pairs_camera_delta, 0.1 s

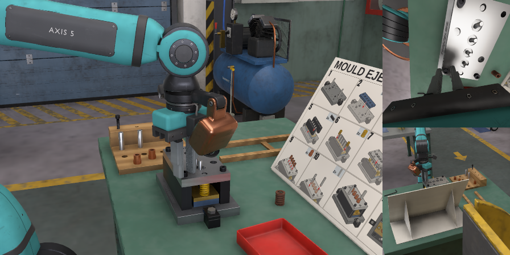R -12 77 771, 1 94 33, 76 -23 61, 21. Camera 431, -1 -94 -34

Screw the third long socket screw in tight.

position x=+0 y=+1 z=+0 rotation rx=-0.2 ry=-30.6 rz=-10.9
